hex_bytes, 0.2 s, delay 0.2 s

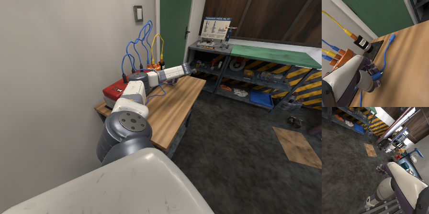R 522 345 43, 0 100 0, 90 0 44, 96, tips 15 -12 123, 21 106 124, 4 106 125, -13 107 122, -28 104 102. L 92 464 781, -19 97 14, 36 20 -91, 22, tips 14 -28 124, 21 -65 125, 4 -66 125, -13 -66 122, -28 -68 109. Base. Head 64 43. Camera 482, 0 69 73, 100 0 0

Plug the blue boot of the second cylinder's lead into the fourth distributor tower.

800800800800800800000800800800800800800800800800800800800800800800800800800800800800DF57F47EE7FF80082480480081A8008008208007FF821800800800800800800
